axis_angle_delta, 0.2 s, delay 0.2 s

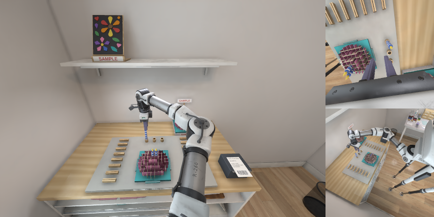R 833 86 199, -1 0 -100, 100 0 -1, 26. Base. Camera 261 -3 654, 87 -3 -49, -4 -100 0

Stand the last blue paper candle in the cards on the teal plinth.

position: 4.3 1.2 -2.5; rotation: -0.18 -0.98 0.05 0.5
base: 0.0 0.0 0.0
